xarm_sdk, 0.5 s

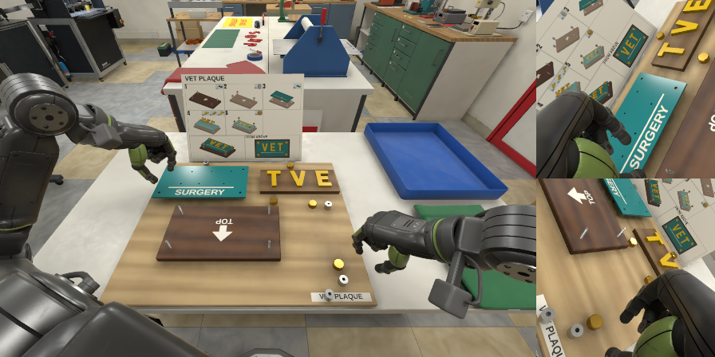R 352 -67 129, 1 0 -100, 49 87 1, 16, tips 15 25 125, 16 69 125, 6 44 74, -10 40 66, -21 39 60. L 329 396 201, -1 -1 -100, -99 14 1, 16, tips 15 -25 125, 16 -69 125, 6 -44 74, -10 -40 66, -21 -39 60. Base. Camera 96 34 533, 65 29 -70, 40 -92 0
right.set_servo_cartesian([351.9, -67.4, 129.4, 179.5, 0.5, 150.8])
right.set_gripper_position(144)
right.move_thumb(15.2, 25.0, 124.6)
right.move_index(15.6, 68.8, 124.9)
right.move_middle(6.1, 43.7, 74.5)
right.move_ring(-10.0, 40.2, 66.3)
right.move_little(-21.4, 38.9, 59.8)
left.set_servo_cartesian([328.7, 395.9, 201.3, 179.7, -0.4, -98.3])
left.set_gripper_position(144)
left.move_thumb(15.2, -24.9, 124.6)
left.move_index(15.6, -68.7, 124.9)
left.move_middle(6.2, -43.7, 74.3)
left.move_ring(-9.9, -40.1, 66.2)
left.move_little(-21.4, -39.1, 59.6)
base.move(0.0, 0.0, 0.0)

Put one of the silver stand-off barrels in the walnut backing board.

right.set_servo_cartesian([344.3, -48.5, 75.2, 179.6, 0.6, 153.5])
right.set_gripper_position(154)
right.move_thumb(15.3, 24.4, 124.8)
right.move_index(15.3, 69.5, 125.0)
right.move_middle(6.0, 43.3, 74.5)
right.move_ring(-10.0, 40.2, 66.6)
right.move_little(-21.2, 39.0, 60.0)
left.set_servo_cartesian([298.7, 421.1, 167.5, 179.7, -0.3, -100.6])
left.set_gripper_position(148)
left.move_thumb(15.3, -24.4, 124.8)
left.move_index(15.3, -69.4, 125.0)
left.move_middle(6.1, -43.7, 74.7)
left.move_ring(-10.0, -40.5, 66.5)
left.move_little(-21.2, -39.2, 59.9)
